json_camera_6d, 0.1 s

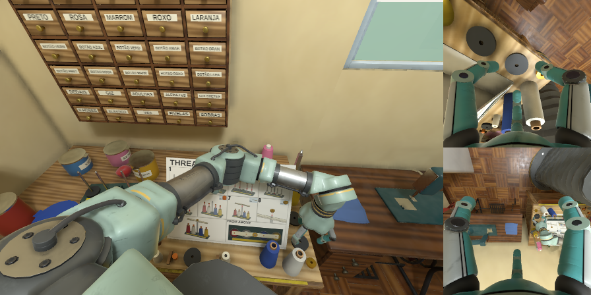R 454 110 67, 0 76 64, -82 -36 43, 142, tips 0 -82 147, 71 41 147, -71 41 147. L 280 287 612, 0 77 64, 87 32 -37, 70, tips 0 43 146, 37 -22 146, -37 -22 147. Base. Camera 1534, 0 -76 -65
{"right": {"position": [0.454, 0.110, 0.067], "rotation": [-0.566, 0.532, -0.630, -0.824, -0.364, 0.433], "gripper": 0.142, "thumb": [0.000, -0.082, 0.147], "index": [0.071, 0.041, 0.147], "middle": [-0.071, 0.041, 0.147]}, "left": {"position": [0.280, 0.287, 0.612], "rotation": [0.488, -0.560, 0.669, 0.873, 0.316, -0.372], "gripper": 0.070, "thumb": [0.000, 0.043, 0.146], "index": [0.037, -0.022, 0.146], "middle": [-0.037, -0.022, 0.147]}, "base": [0.000, 0.000, 0.000]}

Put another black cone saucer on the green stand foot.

{"right": {"position": [0.454, 0.110, 0.067], "rotation": [-0.566, 0.532, -0.630, -0.824, -0.364, 0.433], "gripper": 0.142, "thumb": [0.000, -0.082, 0.147], "index": [0.071, 0.041, 0.147], "middle": [-0.071, 0.041, 0.147]}, "left": {"position": [0.280, 0.304, 0.626], "rotation": [0.487, -0.563, 0.667, 0.873, 0.313, -0.374], "gripper": 0.070, "thumb": [0.000, 0.043, 0.146], "index": [0.038, -0.022, 0.146], "middle": [-0.037, -0.022, 0.147]}, "base": [0.000, 0.000, 0.000]}
